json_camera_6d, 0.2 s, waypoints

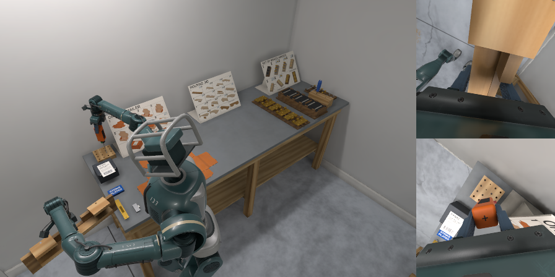R -688 -59 1730, -18 75 64, 8 -64 77, 42. L -593 427 1203, 2 78 62, -77 -38 51, 58. Base. Camera 1278, -2 -77 -64
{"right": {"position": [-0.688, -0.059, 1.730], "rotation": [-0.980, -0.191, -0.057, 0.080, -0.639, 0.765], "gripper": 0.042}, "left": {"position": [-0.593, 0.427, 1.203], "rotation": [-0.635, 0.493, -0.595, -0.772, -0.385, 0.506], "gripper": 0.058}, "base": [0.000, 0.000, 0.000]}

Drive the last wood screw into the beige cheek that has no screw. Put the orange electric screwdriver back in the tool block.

{"right": {"position": [-0.686, -0.065, 1.724], "rotation": [-0.980, -0.191, -0.058, 0.079, -0.639, 0.765], "gripper": 0.032}, "left": {"position": [-0.593, 0.424, 1.201], "rotation": [-0.635, 0.496, -0.592, -0.772, -0.388, 0.503], "gripper": 0.018}, "base": [0.000, 0.000, 0.000]}
